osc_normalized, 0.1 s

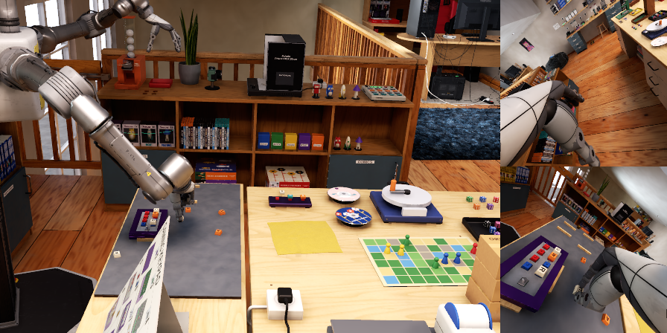R 486 -566 72, 5 5 -100, 42 91 7, 3, tips 16 36 134, 18 62 135, 7 48 68, -11 46 61. L 618 212 439, 0 0 -100, -100 0 0, 104, tips 9 10 133, 25 -112 135, 6 -113 135, -11 -113 131. Base. Camera 143 -1939 804, 35 86 -37, 93 -37 4

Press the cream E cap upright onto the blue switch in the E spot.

[-0.037, 0.034, 0.008, 0.008, 0.002, 0.221, 1.00, 0.000, 0.000, 0.000, 0.000, 0.000, 0.000, 0.000, 0.000, 0.000, 0.000, 0.000, 0.000, 0.000, 0.000, 0.000, 0.000, 0.000, 0.000, -1.00, 0.000, 0.000, 0.000, 0.000, 0.000, 0.000, 0.000, 0.000, 0.000, 0.000, 0.000, 0.000, 0.000, 0.000, 0.000]
